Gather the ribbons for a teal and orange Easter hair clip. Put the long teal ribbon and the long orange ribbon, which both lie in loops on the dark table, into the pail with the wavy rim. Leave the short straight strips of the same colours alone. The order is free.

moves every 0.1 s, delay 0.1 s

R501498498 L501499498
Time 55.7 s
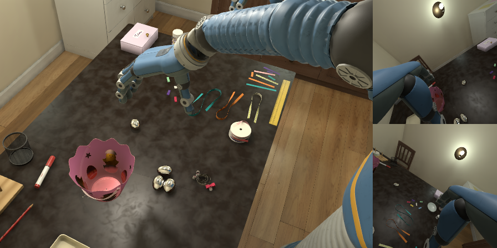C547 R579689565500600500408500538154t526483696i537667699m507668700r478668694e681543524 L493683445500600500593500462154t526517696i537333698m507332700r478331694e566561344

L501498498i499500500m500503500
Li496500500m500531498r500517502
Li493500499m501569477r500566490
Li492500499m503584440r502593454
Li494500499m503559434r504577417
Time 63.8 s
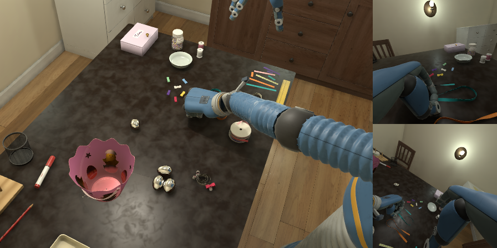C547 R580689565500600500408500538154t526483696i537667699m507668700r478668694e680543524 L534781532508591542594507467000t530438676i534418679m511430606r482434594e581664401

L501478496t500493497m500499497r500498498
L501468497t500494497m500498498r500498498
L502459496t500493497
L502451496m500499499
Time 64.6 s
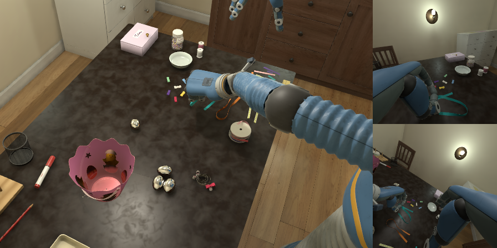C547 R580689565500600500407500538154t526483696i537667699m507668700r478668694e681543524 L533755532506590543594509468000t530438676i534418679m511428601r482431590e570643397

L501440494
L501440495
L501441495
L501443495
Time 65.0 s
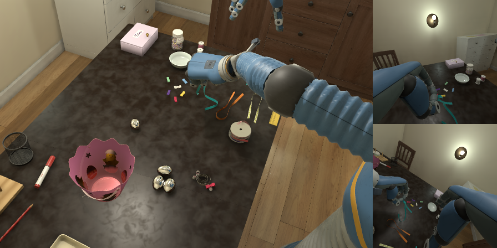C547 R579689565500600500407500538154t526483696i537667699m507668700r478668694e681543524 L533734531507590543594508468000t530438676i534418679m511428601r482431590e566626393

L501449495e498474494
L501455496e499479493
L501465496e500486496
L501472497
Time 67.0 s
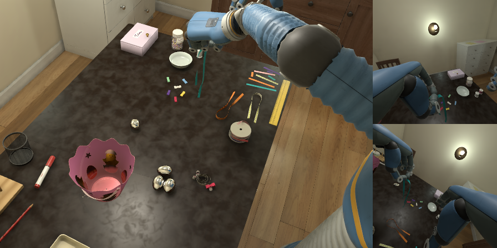C547 R580689565500600500407500538154t526483696i537667699m507668700r478668694e681543524 L529690525507591541594508467000t530438676i534418678m511428604r482432592e564595382

L476450467496501501500i501507496
L472456462495502501500
L469459458495502501500
L466464454494502501500
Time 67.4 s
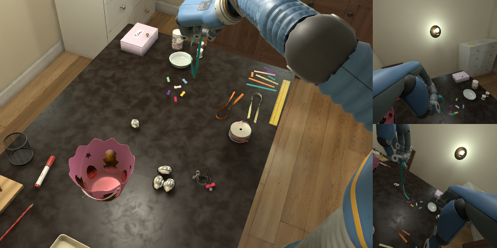C547 R579689565500600500407500538154t526483696i537667699m507668700r478668694e681543524 L520673514505593537594508466000t529438676i534418679m511428601r482431591e562584371

L465467452494502502500
L464473451494501502500
L464477452495501502500
L464482452494501502500
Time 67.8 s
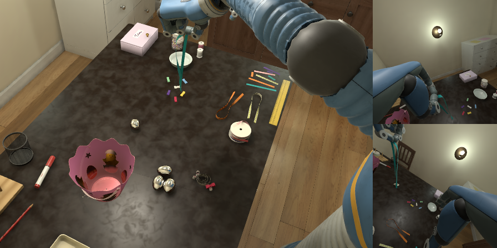C547 R579689565500600500407500538154t526483696i537667699m507668700r478668694e681543524 L507663498503595531593509463000t529438676i534418679m511428601r482431591e559578358

L464487452494501502500
L465491452494501502500
L465495452495501502500
L465497452495501502500
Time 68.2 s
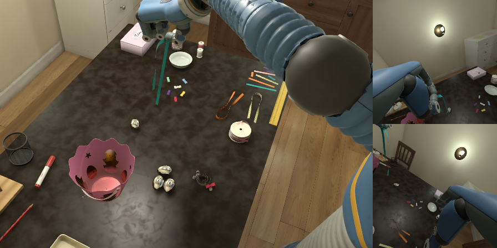C547 R579689565500600500407500538154t526483696i537667699m507668700r478668694e681543524 L493659481501597524592509461000t529438676i534418679m511428601r482431591e557577347

L464498452495501502500
L465498453494501502500
L465498453494501503500
L465498453494501503500
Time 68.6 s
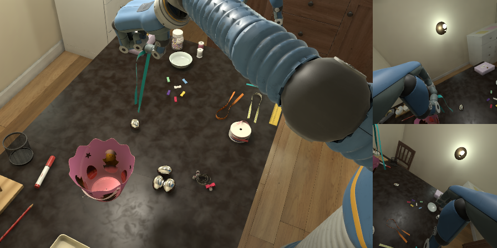C547 R579689565500600500407500538154t526483696i537667699m507668700r478668694e681543524 L479658464499598518591508459000t529438676i534418679m511428601r482431591e554578336

L465499452495501503500
L465499453495501502500
L466499453495501502500
L468498456495500502500
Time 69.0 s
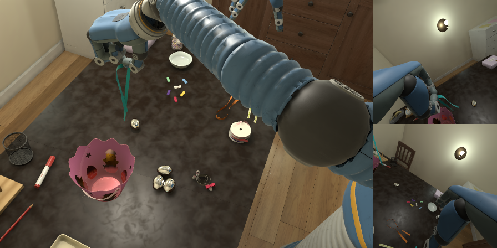C547 R580689565500600500408500538154t526483696i537667699m507668700r478668694e681543525 L466659448496599512590508457000t529438676i534418679m511428601r482431591e552581328

L471497460496500503500
L475497466496500503500
L479498470
L483499475497500502500
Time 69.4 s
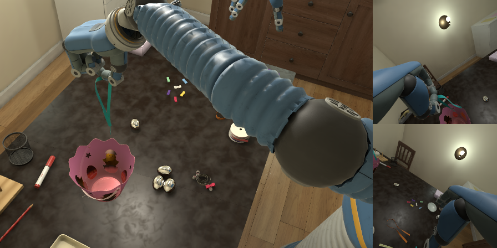C547 R579689565500600500407500538154t526483696i537667699m507668700r478668694e681543525 L455658434494600507589508456000t529438676i534418679m511428601r482431591e551583323

L486499479
L491499486498500502500
L495499490
L498498494499500501500
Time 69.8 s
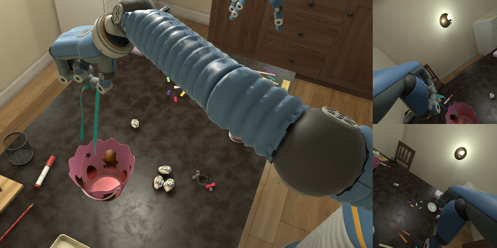C547 R579689565500600500407500538154t526483696i537667699m507668700r478668694e681543525 L449659428492600505589509455000t529438676i534418679m511428601r482431591e550585320

hold
Lt501495498i501505497r500500499
Lt501496498i501503498m500500501r499500500
Lm500501502r500501502
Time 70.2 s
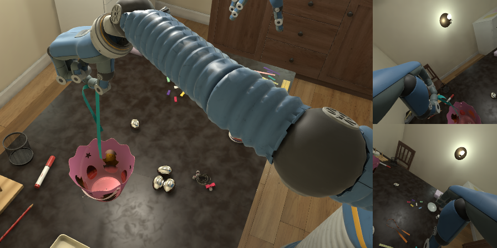C547 R579689565500600500407500538154t526483696i537667699m507668700r478668694e681543525 L448658427492600504589509455000t529438676i534418679m511428601r482431590e550585320

hold
Lm500501502r500501502
L502498498i500504498
L503497497r500500501
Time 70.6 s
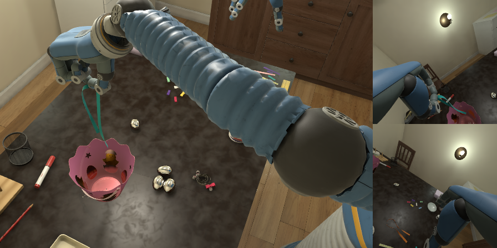C547 R579689565500600500407500538154t526483696i537667699m507668700r478668694e681543525 L448658427492600504589509455000t530438676i534418678m511429604r481432592e550585320

Lm500500501
hold
hold
hold
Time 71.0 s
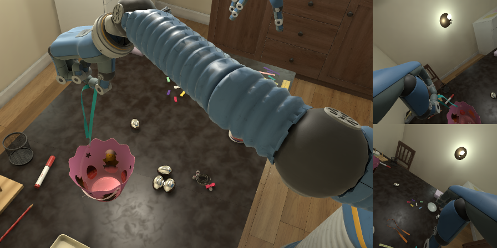C547 R580689565500600500408500538154t526483696i537667699m507668700r478668694e681543525 L449658427492600504589509455000t529438676i534418678m511429605r481432593e550585320

hold
hold
hold
hold
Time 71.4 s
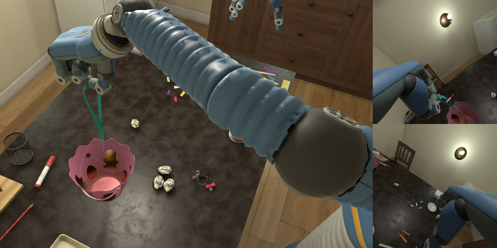C547 R579689565500600500408500538154t526483696i537667699m507668700r478668694e681543525 L449658427492600504589509455000t529438676i534418678m511429605r481432593e550585320

hold
hold
hold
hold
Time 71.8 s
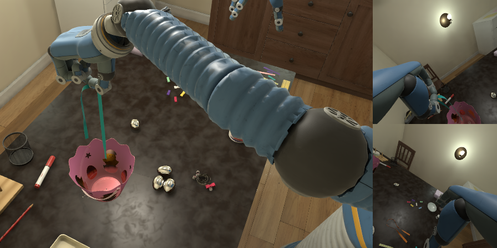C547 R580689565500600500408500538154t526483696i537667699m507668700r478668694e681543525 L449658427492600504589509455000t529438676i534418678m511429605r481432593e550585320

hold
hold
hold
hold
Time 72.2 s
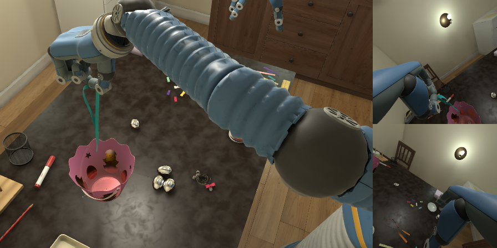C547 R579689565500600500408500538154t526483696i537667699m507668700r478668694e681543525 L449658427492600504589509455000t529438676i534418678m511429605r481432593e550585320

hold
hold
hold
hold
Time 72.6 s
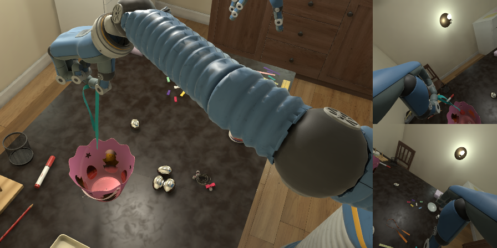C547 R579689565500600500408500538154t526483696i537667699m507668700r478668694e681543525 L449658427492600504589509455000t529438676i534418678m511429605r481432593e550585320

hold
hold
hold
hold
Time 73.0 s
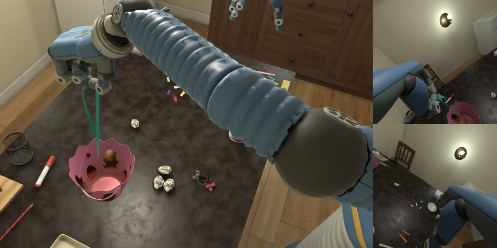C547 R579689565500600500408500538154t526483696i537667699m507668700r478668694e681543525 L449658427492600504589509455000t529438676i534418678m511429605r481432593e550585320

hold
hold
hold
hold
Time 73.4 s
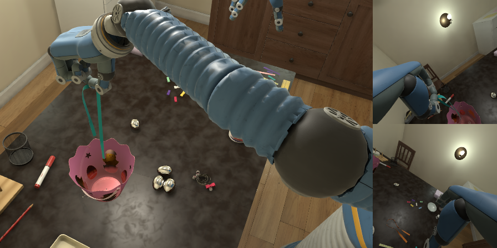C547 R579689565500600500408500538154t526483696i537667699m507668700r478668694e681543525 L449658427492600504589509455000t529438676i534418678m511429605r481432593e550585320

hold
hold
hold
hold
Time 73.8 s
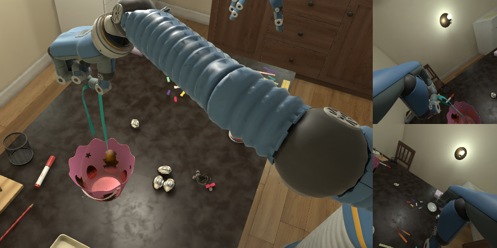C547 R579689565500600500408500538154t526483696i537667699m507668700r478668694e681543525 L449658427492600504589509455000t529438676i534418678m511429605r481432593e550585320

hold
hold
hold
hold
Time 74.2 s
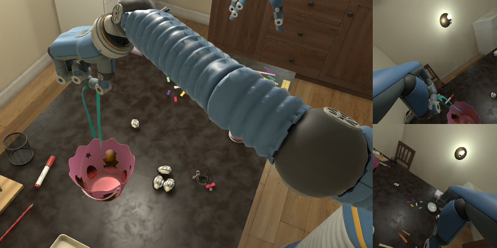C547 R579689565500600500408500538154t526483696i537667699m507668700r478668694e681543525 L449658427492600504589509455000t529438676i534418678m511429605r481432593e550585320

hold
hold
hold
hold
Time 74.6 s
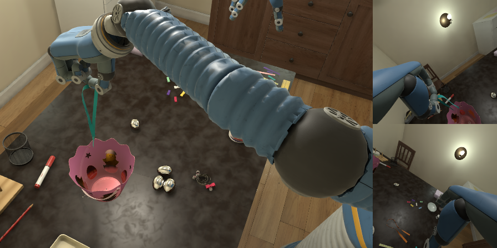C547 R579689565500600500408500538154t526483696i537667699m507668700r478668694e681543525 L449658427492600504589509455000t529438676i534418678m511429605r481432593e550585320

hold
hold
hold
hold
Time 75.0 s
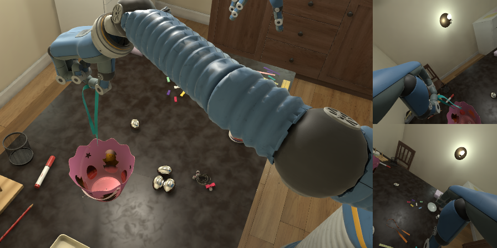C547 R579689565500600500408500538154t526483696i537667699m507668700r478668694e681543525 L449658427492600504589509455000t529438676i534418678m511429605r481432593e550585320

hold
hold
hold
hold
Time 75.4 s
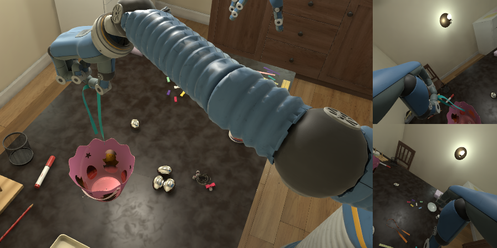C547 R579689565500600500408500538154t526483696i537667699m507668700r478668694e681543525 L449658427492600504589509455000t529438676i534418678m511429605r481432593e550585320

hold
hold
hold
hold
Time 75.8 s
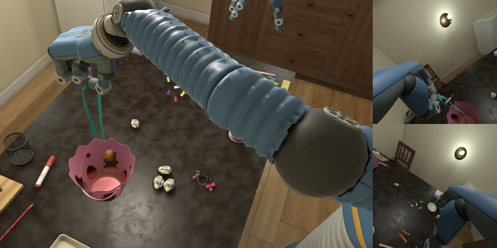C547 R579689565500600500408500538154t526483696i537667699m507668700r478668694e681543525 L449658427492600504589509455000t529438676i534418678m511429605r481432593e550585320

hold
L502509498
L502521498
L502536497
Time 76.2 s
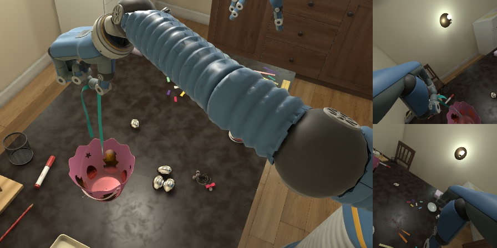C547 R580689565500600500408500538154t526483696i537667699m507668700r478668694e681543525 L449659427492600504589509455000t529438676i534418678m511429605r481432593e550585320

L500543498
L501550498
L501555498
L502559498
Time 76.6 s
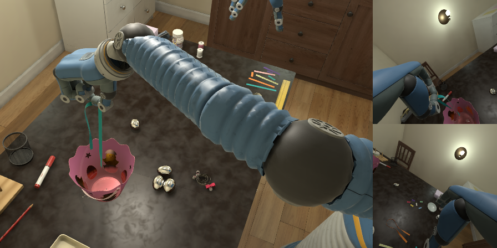C547 R579689565500600500408500538154t526483696i537667699m507668700r478668694e681543525 L449676427492600503589508455000t529438676i534418678m511429605r481432593e548590320

L502560498t501495498i501505497m500499498r500500499
L502560499t501494498i501506497r500499498
L502560498m500499497
L502560499t501493497i501507496r500499498
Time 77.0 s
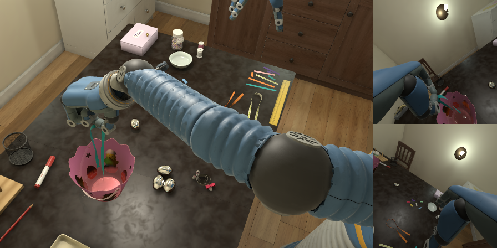C547 R579689565500600500408500538154t526483696i537667699m507668700r478668694e681543525 L449698427492600503589508455000t529438676i534418678m511428603r481432592e545599321

L502560498
L502559499e492542516
L502559498
L502558499
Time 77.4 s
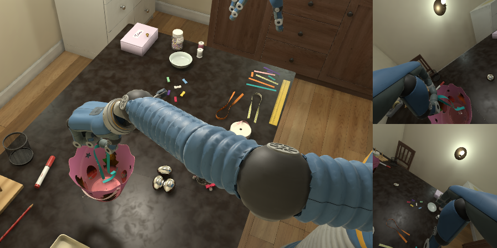C547 R579689565500600500408500538154t526483696i537667699m507668700r478668694e681543525 L449720427493600503589508455000t529438676i534418678m511428602r481431590e543609325

L502556499
L501550499501500501500
L501543499
L501534498
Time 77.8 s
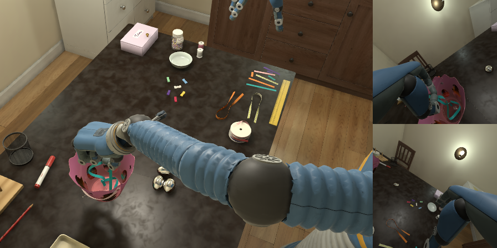C547 R579689565500600500408500538154t526483696i537667699m507668700r478668694e681543525 L449740427493600504589508455000t529438676i534418678m511428601r481431590e541621329

L502526498
L502514499
hold
hold
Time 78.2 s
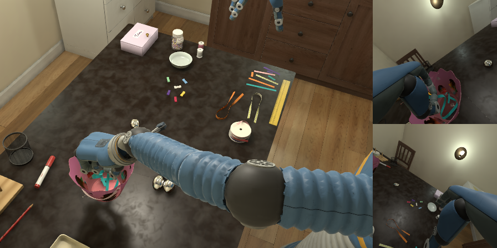C547 R579689565500600500408500538154t526483696i537667699m507668700r478668694e681543525 L449750427493600504589508455000t529438676i534418678m511428601r481431590e541628332

Lt501494498i501506497
Lt501496498i501504498
Lm500501501r500501501
Lm500501502r500501502
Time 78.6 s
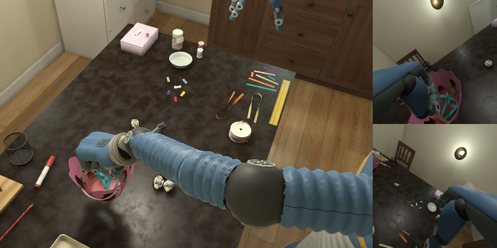C547 R580689565500600500408500538154t526483696i537667699m507668700r478668694e681543525 L449749427492600504589509455000t529438676i534418678m511428602r481431590e541629332

Lm500501503
Lr500501502
hold
hold
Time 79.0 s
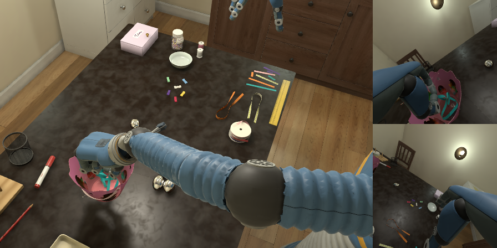C547 R579689565500600500408500538154t526483696i537667699m507668700r478668694e681543525 L449749427492600504589509455000t529438676i534418678m511429604r481433593e541629332

L502500498
L502501498t500498499i500501499m500500503r500500502
Lt500504500i499493500m500501508r500502507
L502500498t500509501i498485500m500501507r500503511
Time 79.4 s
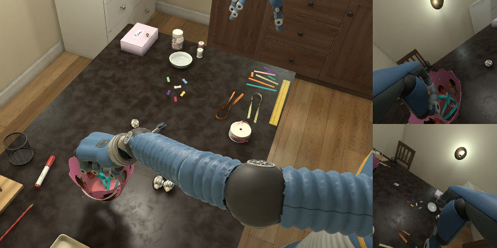C547 R579689565500600500408500538154t526483696i537667699m507668700r478668694e681543525 L449750427492600504589509455000t529438676i534417678m511429606r481433594e541629332

Lt500510500i498485500m500503508r500502510
Lm499502506r500500506
Lm499501505
Lm500499503r500500501
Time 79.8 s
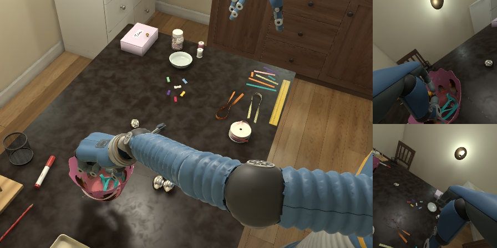C547 R579689565500600500407500538154t526483696i537667699m507668700r478668694e681543525 L449750427492600504589509455005t529448676i532402678m511432616r481435606e541629332

Lm500498502
Lm500498502
hold
hold
